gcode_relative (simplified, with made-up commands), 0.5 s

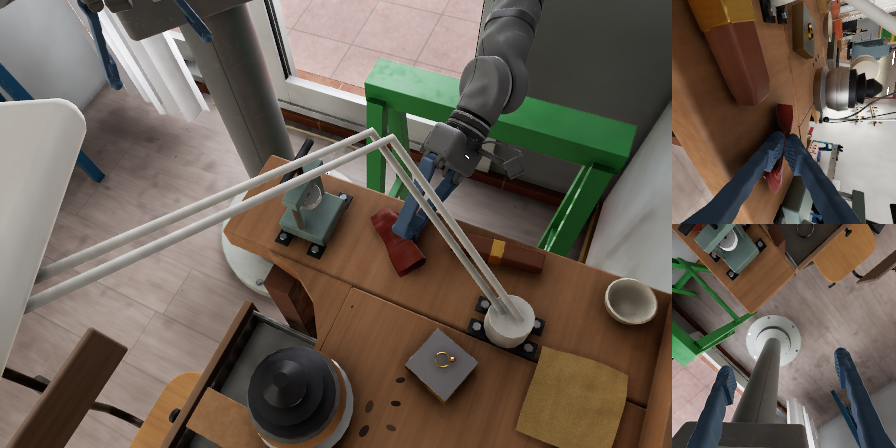R 327 -94 241, 0 0 -100, 20 -98 0, 124. L 615 150 22, 46 -77 -44, 1 -49 87, 2. Camera 952 -9 731, -48 8 -87, 36 93 -11

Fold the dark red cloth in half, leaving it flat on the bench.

T2 G91 G1 X-1.5 Y5.7 Z1.2 A17.2 B0.1 C-0.2 S0.7
